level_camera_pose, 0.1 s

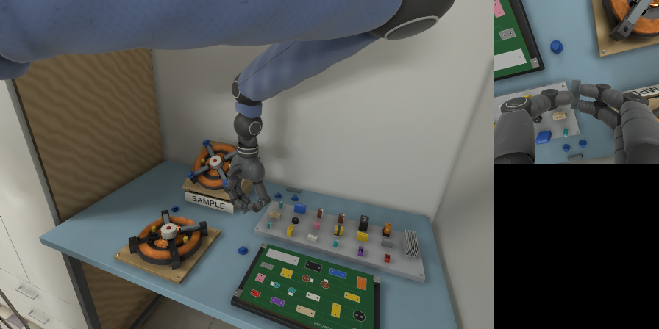R 8 494 723, 1 100 0, -77 1 64, 7, tips 0 -17 159, 15 13 160, -15 12 160. Base. Camera 583, 1 44 90, 100 -1 0
R502624431501600500423501564007t500500500i500500500m500500500 B500500500

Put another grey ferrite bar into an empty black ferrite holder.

R494624426501600499414501551000t500505497i500497498m500495497
